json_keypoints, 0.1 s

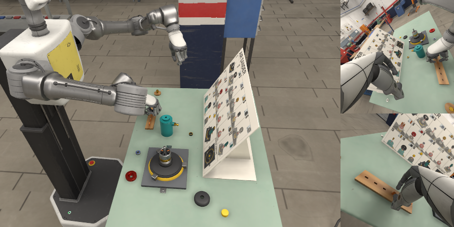R 458 50 29, 0 0 -100, 100 3 0, 6, tips 17 35 122, 18 67 124, 7 47 80, -11 43 71. L 572 219 234, 0 0 -100, -54 84 0, 14, tips 16 -29 122, 18 -72 124, 7 -47 80, -11 -43 72. Base. Camera 729 -917 910, -13 74 -66, 99 14 -4
{"right": {"points": [457.1, 49.9, 148.7, 444.7, 49.6, 28.6, 470.6, 50.4, 28.7], "thumb": [17.1, 34.7, 122.0], "index": [18.4, 66.9, 123.9], "middle": [6.9, 46.7, 79.8], "ring": [-10.7, 43.3, 71.1]}, "left": {"points": [571.6, 219.0, 353.7, 562.5, 233.7, 233.8, 581.0, 204.9, 233.7], "thumb": [16.1, -29.1, 122.3], "index": [18.0, -72.2, 123.9], "middle": [6.6, -47.0, 80.3], "ring": [-10.9, -43.5, 71.7]}, "base": [0.0, 0.0, 0.000]}

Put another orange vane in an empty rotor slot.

{"right": {"points": [456.0, 51.1, 138.4, 443.3, 51.0, 18.3, 469.7, 51.9, 18.4], "thumb": [17.4, 35.0, 122.0], "index": [18.4, 67.0, 123.0], "middle": [6.9, 47.0, 79.2], "ring": [-10.6, 43.3, 70.8]}, "left": {"points": [571.3, 218.8, 353.7, 562.3, 233.4, 233.7, 580.6, 204.8, 233.6], "thumb": [16.1, -29.6, 121.9], "index": [18.0, -71.8, 123.7], "middle": [6.6, -47.0, 80.5], "ring": [-10.9, -43.5, 71.8]}, "base": [0.1, 0.0, 0.000]}
